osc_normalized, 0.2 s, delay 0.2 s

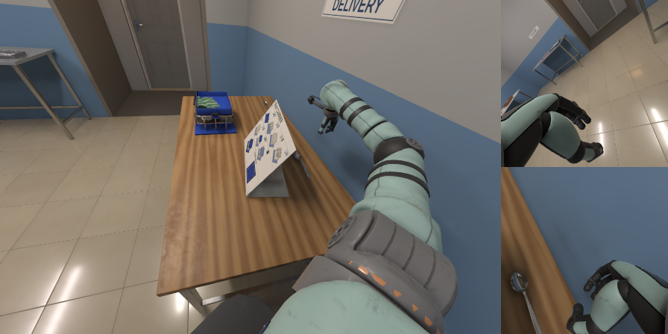R 356 -743 222, 2 13 -99, -16 -98 -14, 13, tips 15 21 91, 15 57 92, 5 37 62. L 456 432 222, 0 0 -100, -100 -4 0, 32, tips 12 -17 105, 18 -62 105, 4 -62 106. Base. Head -42 38. Camera 122 -59 592, 50 -53 -69, -66 -74 9

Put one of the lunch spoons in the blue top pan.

[0.003, -0.004, -0.004, 0.000, 0.000, 0.000, 0.66, 0.000, 0.000, 0.000, 0.000, 0.000, 0.000, 0.000, 0.000, 0.000, 0.000, 0.000, 0.000, 0.000, 0.000, 0.000, 0.21, 0.000, 0.000, 0.000, 0.000, 0.000, 0.000, 0.000, 0.000, 0.000, 0.000, 0.000, 0.000, 0.000, 0.000]
